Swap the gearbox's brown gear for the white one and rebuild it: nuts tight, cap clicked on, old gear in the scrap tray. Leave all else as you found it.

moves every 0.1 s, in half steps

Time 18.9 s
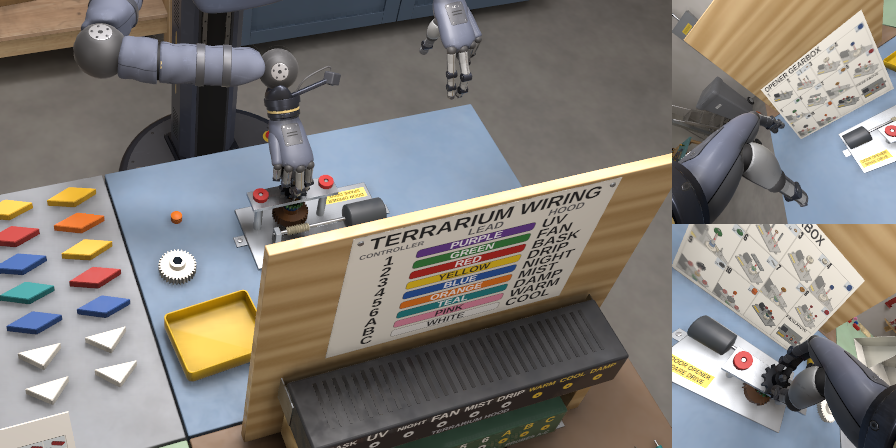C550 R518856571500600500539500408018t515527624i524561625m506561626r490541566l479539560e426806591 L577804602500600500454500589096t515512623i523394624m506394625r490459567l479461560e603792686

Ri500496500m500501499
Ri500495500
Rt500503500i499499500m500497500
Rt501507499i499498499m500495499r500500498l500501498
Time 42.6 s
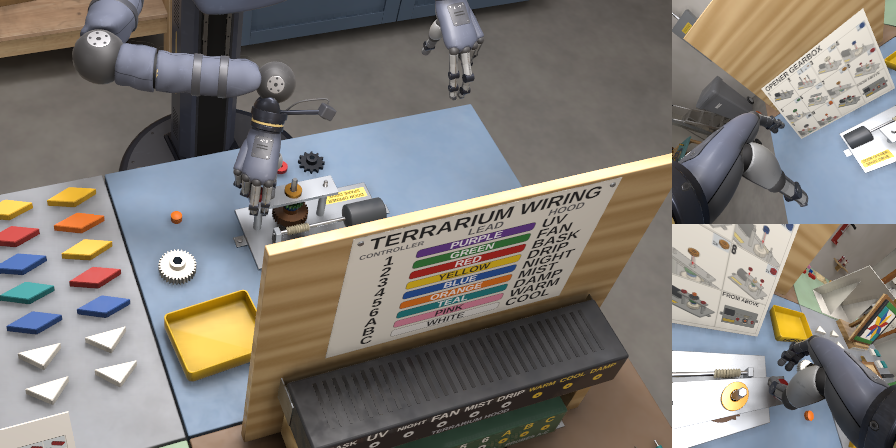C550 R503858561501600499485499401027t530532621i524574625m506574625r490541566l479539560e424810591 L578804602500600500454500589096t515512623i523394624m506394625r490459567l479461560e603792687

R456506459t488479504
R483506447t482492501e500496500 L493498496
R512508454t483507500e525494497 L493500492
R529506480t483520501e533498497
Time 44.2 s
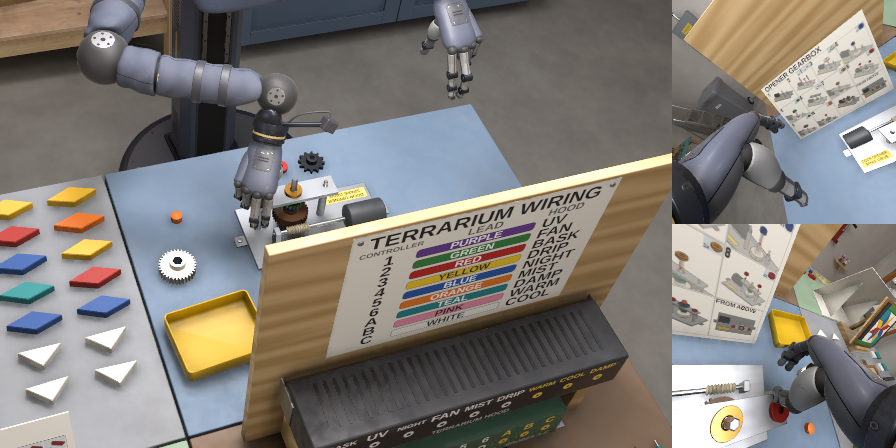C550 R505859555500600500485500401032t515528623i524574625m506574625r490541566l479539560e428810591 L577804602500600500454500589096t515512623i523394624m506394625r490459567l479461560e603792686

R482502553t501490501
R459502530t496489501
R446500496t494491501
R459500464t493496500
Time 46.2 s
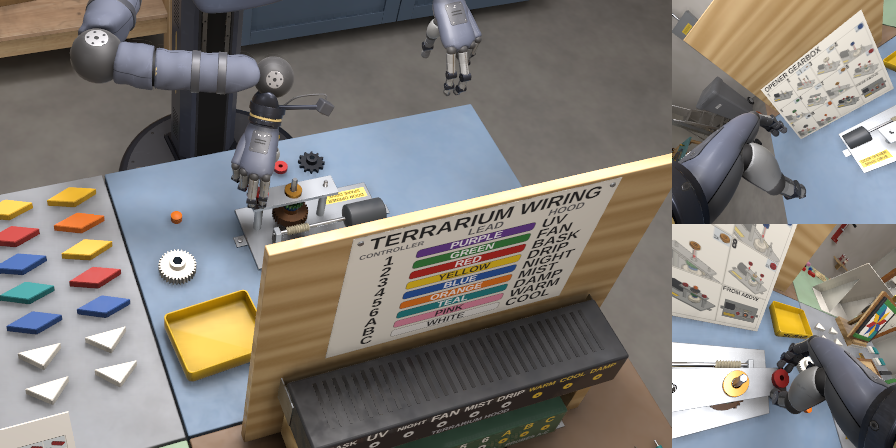C550 R502859565500600500485500401033t515523624i524570625m506570625r490541566l479539560e425809591 L577804602500600500454500589086t515504624i524406626m506402625r490459567l479461560e603792686

Rt500504500i500495500m500495500 Lt500488500i500504500m500512500
Rt500504500i500495500m500495500 Lt500493500i500504500m500506500
Rt500504500i500495500m500495500 Lt500494500i500504500m500505500
Rt500501500i500499500m500499500 Li500501500m500501500r500500499
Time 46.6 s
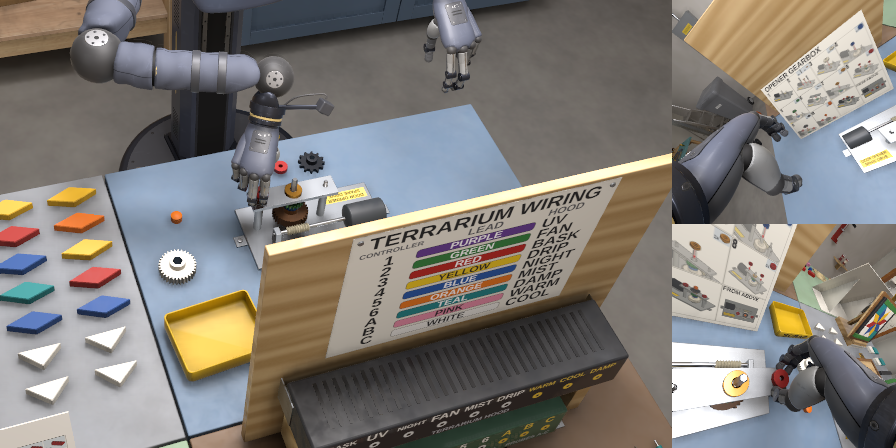C550 R502859565500600500485500401024t515526625i524565626m506565626r490541566l479539560e425809591 L577804602500600500454500589063t515492624i524414626m506414625r490459567l479461560e603792686

Rt500506499i499497499m500498499r500500499l500501499 Lt500492500i500503500m500503500r500500497l500499498
Rt501511497i499496498m500497498r500500497l500500497 Lt500499500i500501500m500501500r500500499l501500500
R500500500500496500500t501512497i499494498m500495498 Lt500495500i500504500m500503500l500500499
R500500500500478500500t501512497i499493498m500494498r500500497l501500497 Lt500503500i500501500m500501500r500500501l500500501
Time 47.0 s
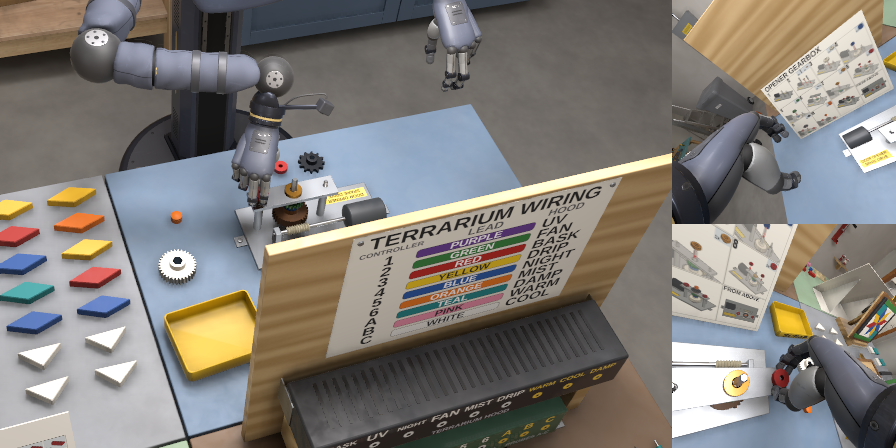C550 R502859565500600500486500401022t515528624i524565625m506565625r491541563l479539557e424809591 L577804602500600500454500589056t515487624i524416626m506416625r490460565l479461559e603792686

R500498500500456500500r499500497l501501497
R500498500500432500500
R500498500500416500500r500500497l500500498e428492513
R500498502500412500500r500501497l500500498
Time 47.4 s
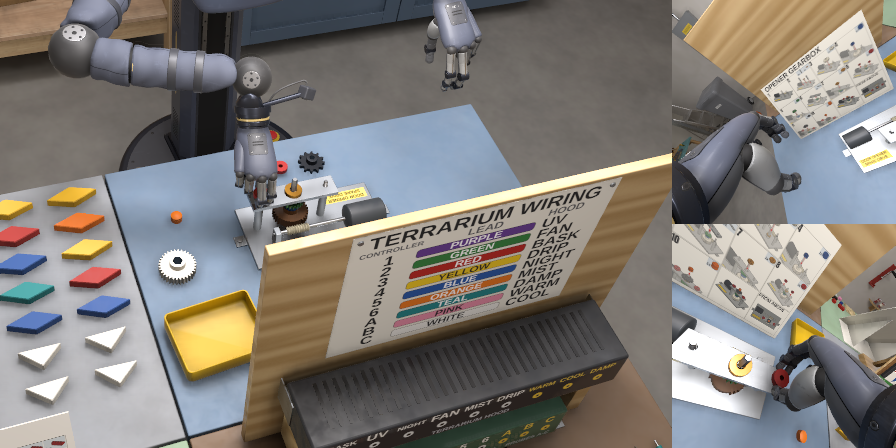C550 R502859565499600500532500405022t515528624i524565625m507564625r490541560l479540554e413809593 L577804602500600500454500589057t515489624i524417626m506417625r490459566l478461560e603792686

R500496502500412498500
R500498502502412498500
R500498500502414498500r500501498l500501498
R500498500500422498500
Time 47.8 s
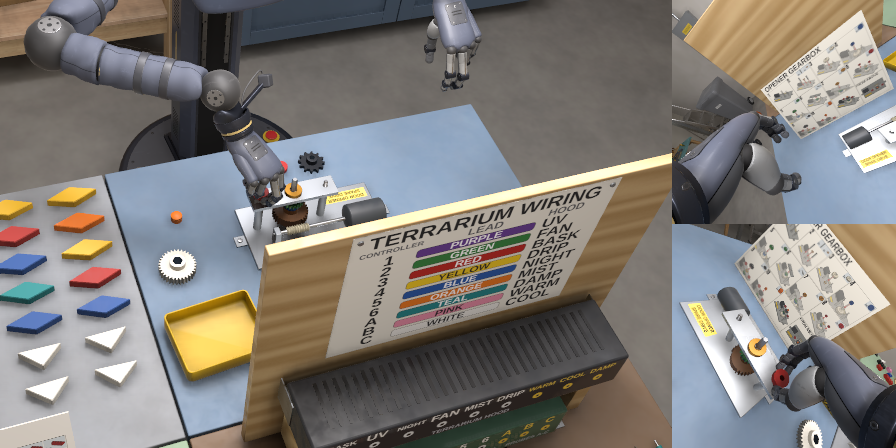C550 R502858565499600500583501444022t515528624i524565625m507564625r490541558l479540552e404809595 L577804602500600500454500589058t515490624i524417626m506417625r490459566l478461560e603792686

R500496500500434498500 L498502500
R500494500500460498500r499501499l500501499 L482512490
R500490500500484500500 L460524479500502500500
R500488500e502488498 L437536468
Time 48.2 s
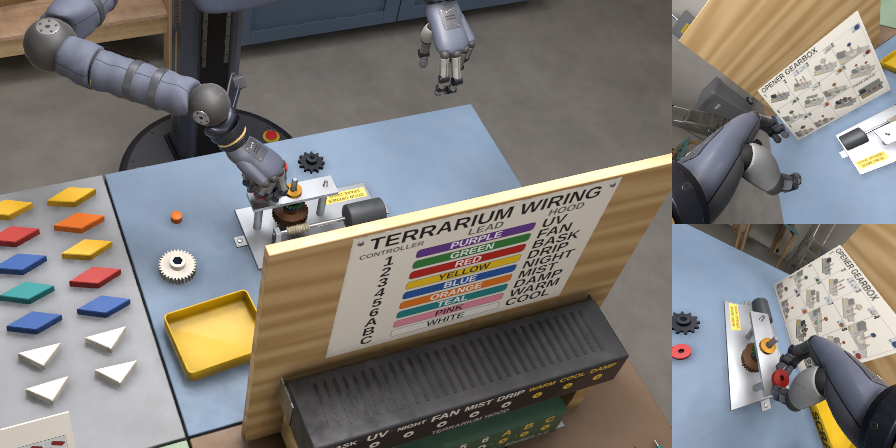C550 R502857565500600500596500473022t515528624i524565625m507564625r490543556l478541551e403810596 L573807600500600500455500589058t515490624i524417626m506417625r490459566l478461560e601793684

R500486502 L424546463498502500500
R493482505500508500500 L419550460498504500500
R484480507500516500500 L419550458e462508449
R468486514500522500500 L421550460500502500500
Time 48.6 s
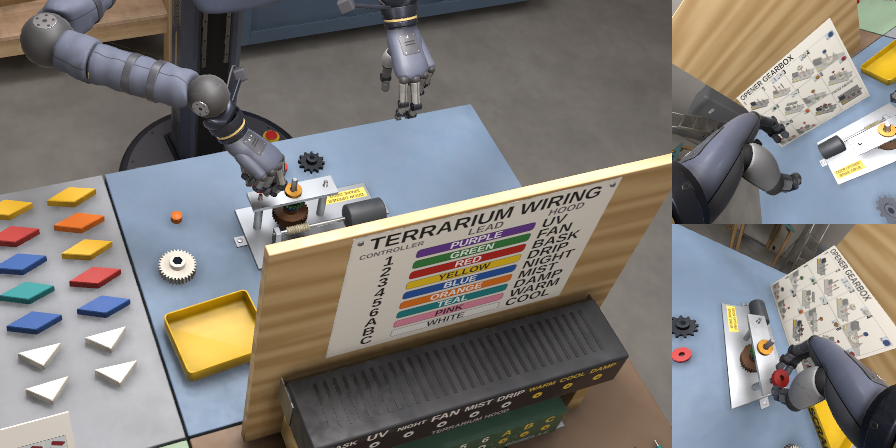C550 R501853565500600500595500468022t515528624i524565625m507564625r489543556l478541551e402808596 L556817591500600500457500590058t515490624i524417626m506417625r490459566l478461560e594795673

R452498522500528500500 L421550460498502500500
R445512525500532500500 L419554460498504500500
R445522525500534500500 L421554460
R449530526500536500500 L423556460498502500500
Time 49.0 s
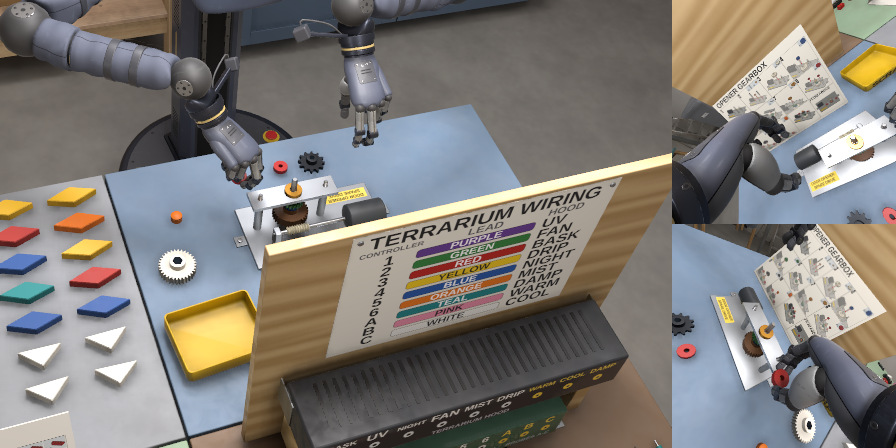C550 R491854570500600500587500450022t515528624i524565625m507564625r489543556l478541551e391808601 L541827583501600499458501591058t515490624i524417626m506417625r490459566l478461560e584800661

R452534524500536500500 L425556461498502500500
R454540523502534500500 L426558463500504500500e442520458
R458544522502534500500 L430558464e444520465
R463550519500534502500 L447556472498502500500e457524474
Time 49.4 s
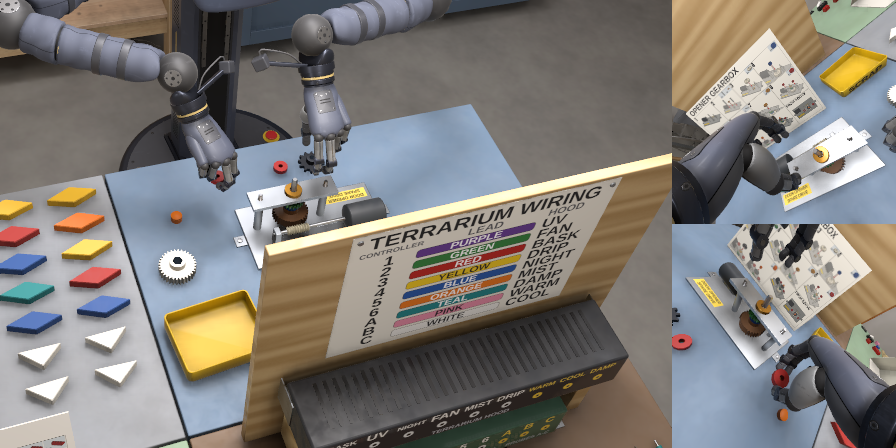C550 R480863575501600500568500427022t515528624i524565625m507564625r489543556l478541551e383810606 L523841574501600499460501592058t515490624i524417626m506417625r490459566l478461560e571804652

R468556515500534502500e492514507 L463554482e469528485
R477556511500534500500e499518504 L482562490e486530491
R484554509500532500500t503512497e509524498 L497578497
R490548506500526500500 L500574500
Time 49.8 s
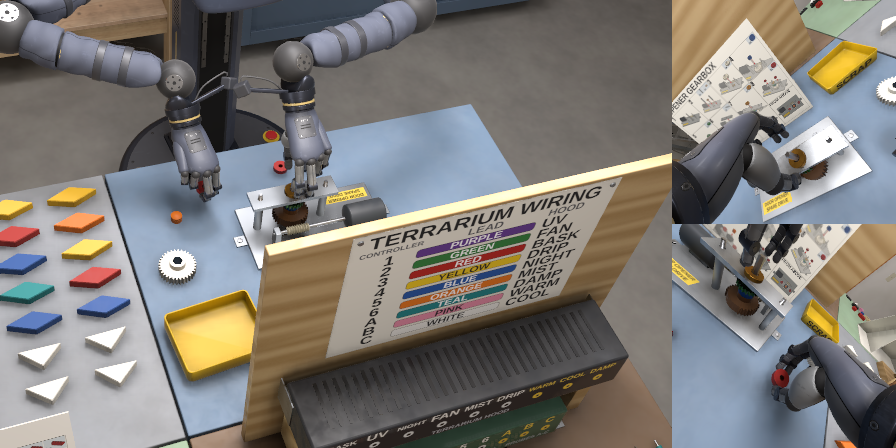C550 R474876578500600500548500412022t515528624i524565625m507564625r489543556l478541551e382814607 L518855571501600499461502592058t515490624i524417626m506417625r490459566l478461560e567811650

R495538503500520500500 L500558500
R498532502500512502500 L500532500
R500528502 L500510500
R500516502500500500500
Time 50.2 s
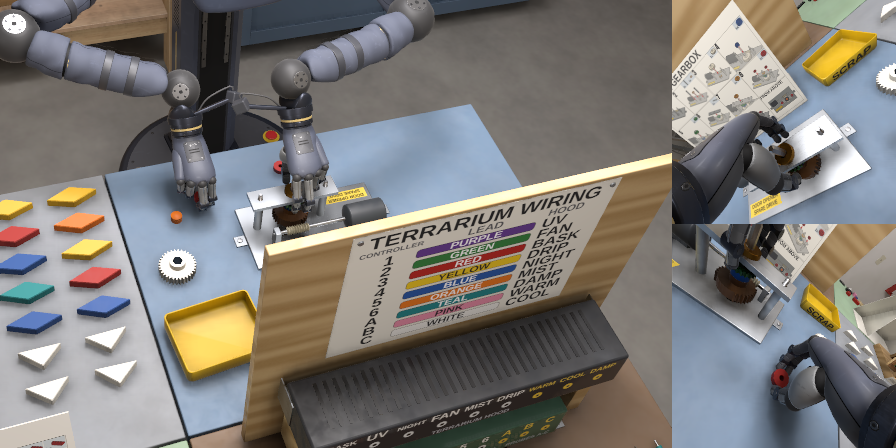C550 R473883578500600500539500408022t516528624i524565625m507564625r489543556l478541551e384818606 L517864571501600498461502592058t515490624i524417626m506417625r490459566l478461560e567816651

Rt500512497
R500500500
hold
Rt500510498i500495499m499496499 Lt500496500i500503500m500503500
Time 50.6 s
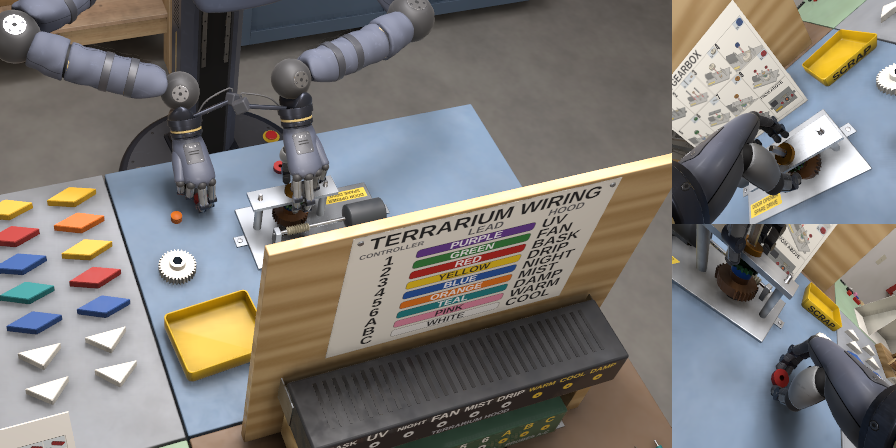C550 R473884578500600500539500408022t516528624i524565625m507564625r489543556l478541551e384818606 L518864571501600498461502592058t515490624i524417626m506417625r490459566l478461560e567816651

Rt500504499i500498499m500498499 Lt500495500i500505500m500505500
Rt500499500i500501500m500501500 Lt500495500
Rt500498500i500502500m501502500 Lt500496500i500505500m501505500
Rt501497500i500503500m500503500 Lt500496500i500505500m501505500
